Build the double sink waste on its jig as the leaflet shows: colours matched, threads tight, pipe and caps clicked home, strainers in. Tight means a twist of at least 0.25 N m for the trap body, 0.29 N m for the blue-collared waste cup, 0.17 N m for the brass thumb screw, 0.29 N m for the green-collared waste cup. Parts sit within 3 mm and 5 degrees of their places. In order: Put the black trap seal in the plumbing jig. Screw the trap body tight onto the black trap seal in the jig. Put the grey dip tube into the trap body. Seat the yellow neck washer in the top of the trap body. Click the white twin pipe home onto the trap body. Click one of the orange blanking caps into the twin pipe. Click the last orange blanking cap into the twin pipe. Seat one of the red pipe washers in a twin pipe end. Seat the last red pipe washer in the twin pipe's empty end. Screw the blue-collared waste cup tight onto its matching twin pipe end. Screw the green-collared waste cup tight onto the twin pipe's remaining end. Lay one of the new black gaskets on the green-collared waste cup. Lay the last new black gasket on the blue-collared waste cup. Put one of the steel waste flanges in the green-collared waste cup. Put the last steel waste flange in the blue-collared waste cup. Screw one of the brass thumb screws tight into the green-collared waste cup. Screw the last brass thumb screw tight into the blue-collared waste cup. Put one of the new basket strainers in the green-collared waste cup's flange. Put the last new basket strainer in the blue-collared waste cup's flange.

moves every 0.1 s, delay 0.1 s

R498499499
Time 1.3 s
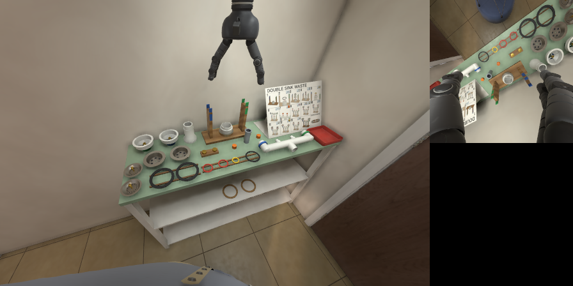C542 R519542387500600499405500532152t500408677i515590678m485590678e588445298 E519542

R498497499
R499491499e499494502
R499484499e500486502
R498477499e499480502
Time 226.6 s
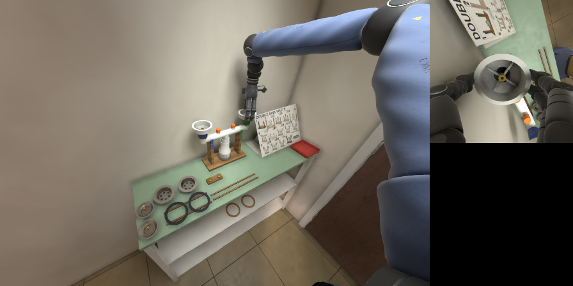C538 R550600451499600500480500402095t500440676i515558678m485558678e607498357 E492538

R499498499499549500500
R500498499499549500500e501513505
R500497499499548500500
R499497499499548501500
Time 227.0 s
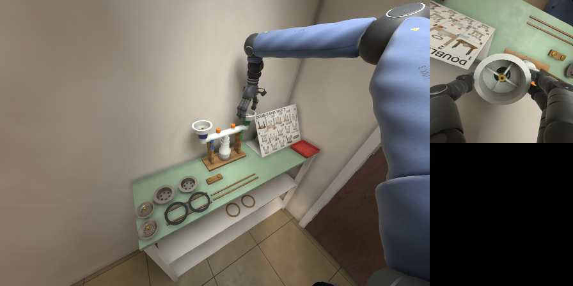C538 R550601450500600500419500441095t500440676i515558678m485558678e609503358 E492538

R500498499499548501500e500512505
R500497499500547501500e500507503
R499497499500547501500e498504503
R500497499500546501500e499504502
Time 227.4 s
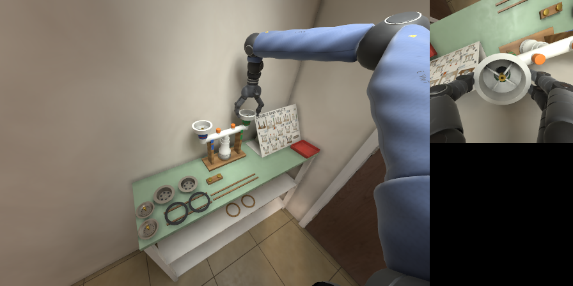C538 R550601450500600501400500508095t500440676i515558678m485558678e611505359 E492538

R500497499500538501500e497499501
R500497499500526501500e495494500
R500497499500518501500e495492499
R500497499500516501500e495491498
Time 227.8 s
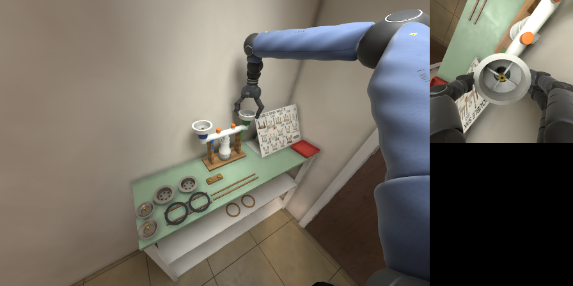C538 R550601450501600500417500555095t500440676i515558678m485557678e609502358 E492538

R500497499500516501500e495490497
R500497499501516501500e495490498
R500497499501516501500e496491498
R500497499501516501500
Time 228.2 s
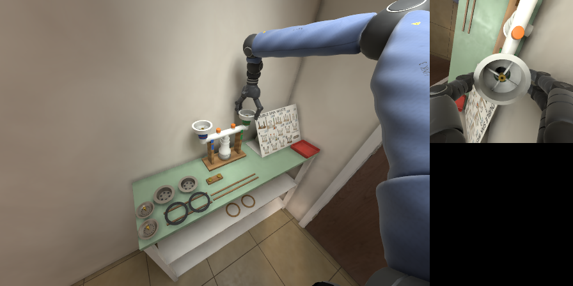C538 R550601450501600500433500574095t500440676i515558678m485557678e607497357 E492538

R500497499501516501500e500502501
R500497499501516501500e499500500
R500497499501517501500e496496500
R499497499501517501500
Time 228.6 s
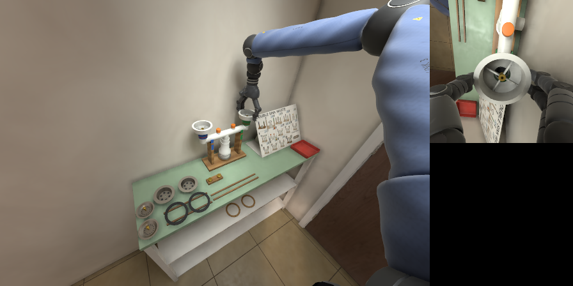C538 R550601450500600500451500587095t500440676i515557678m485557678e606495356 E492538

R499496498501515500500
R499496498501511500500e501503501
R499498498500497500500e497503503
hold
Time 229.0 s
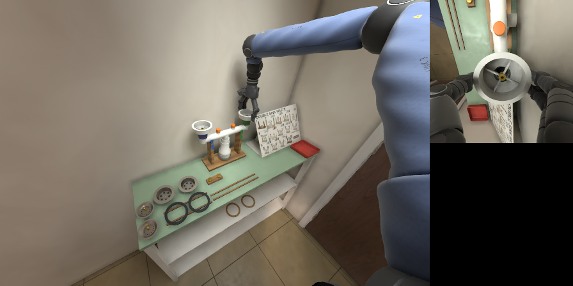C538 R550601449501600499464501593094t500440676i515557678m485556678e605495356 E492538

R498498498
hold
hold
Rt500510500i500491500m500491499
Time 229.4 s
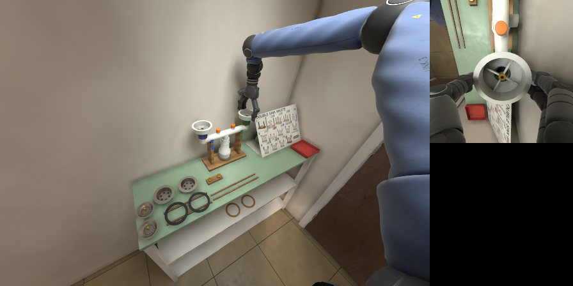C538 R550601450501600499461501592096t500439676i515558678m485557678e605495356 E492538

Rt500502500i500498500m500498500
Rt500499500i500501500m500501500
Rt500498500i500502500m500502500
Rt500497500i500503500m500503500
Rt500495500i500505500m500506500
Rt500488500i500513500m500514500
Rt500492500i500510500m500511500
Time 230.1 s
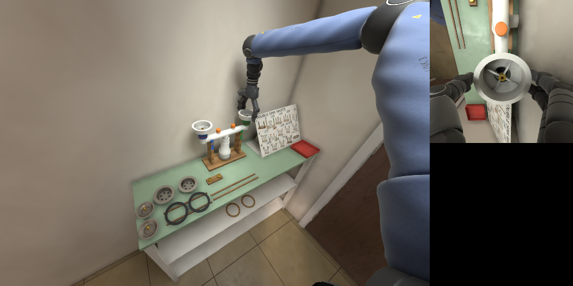C538 R550601450501600499460501592109t500432676i515565678m485564678e605495356 E492538

hold
Ri500501500m500501500
Rt500500501
hold
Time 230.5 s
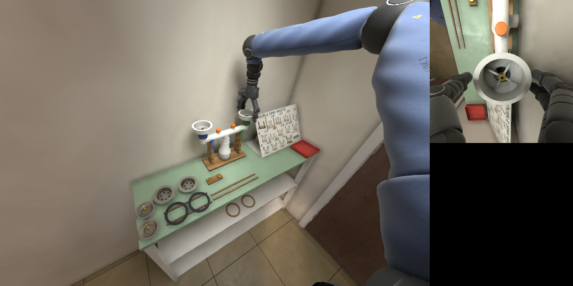C538 R550601450500600499460501592120t500428676i515571678m485571678e605495356 E492538

hold
hold
R499485498t500499500i500501500m500501500
R498472497
R495469491500497500500e493480492
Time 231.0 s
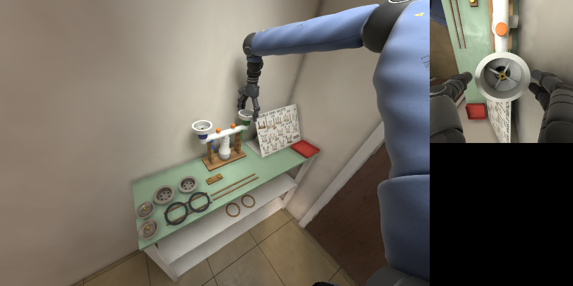C538 R550596449500600500460501592121t500427677i515571678m485571678e605493355 E492538

R490476482500494500500i500501500m500501500e493475489
R483484469500489500500e502480487
R477492457500485500500e510487487
R472499449500480500500e513491488
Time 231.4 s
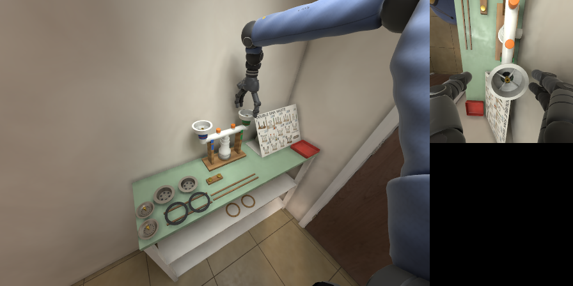C538 R544589437500600500446500584122t500427677i515572678m485572678e607483349 E492538

R467503444500475500500e511493490
R464507442499471500500e508494492
R464509442499469500500e504495495
R463512442499468501500e503501499
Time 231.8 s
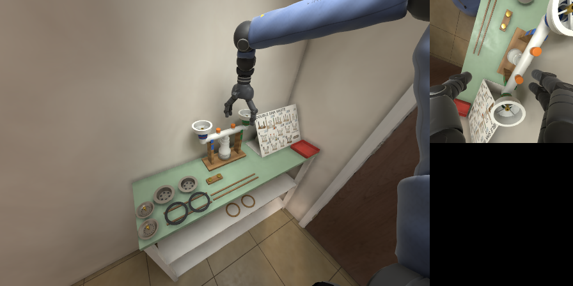C538 R529592414501600501417500556122t500427677i515572678m485572678e611478344 E492538

R463514443499466501500e500505503
R462516445498464500500
R461517446499463500500
R459520447499462501500
